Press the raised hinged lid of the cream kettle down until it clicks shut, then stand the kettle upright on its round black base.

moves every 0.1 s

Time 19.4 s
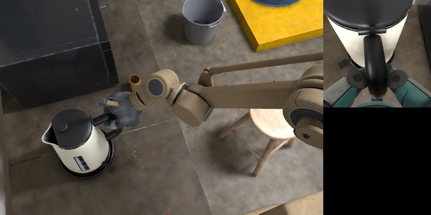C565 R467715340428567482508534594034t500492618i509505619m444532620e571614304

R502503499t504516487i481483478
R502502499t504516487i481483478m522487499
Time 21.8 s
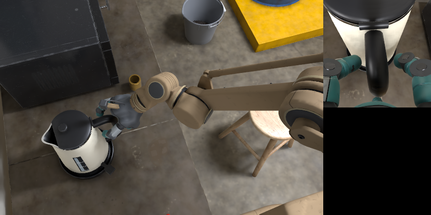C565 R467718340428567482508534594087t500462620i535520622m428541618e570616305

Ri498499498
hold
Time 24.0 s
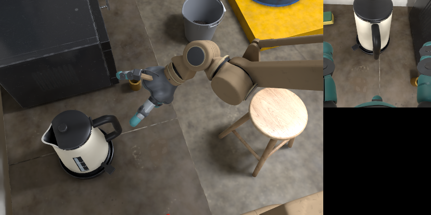C565 R491691346428567482508534594133t500419620i570540620m430540620e590593300

hold
hold
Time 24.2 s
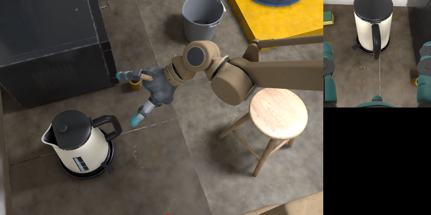C565 R491691346428567482508534594133t500419620i570540620m430540620e590593300

hold
hold
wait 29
done
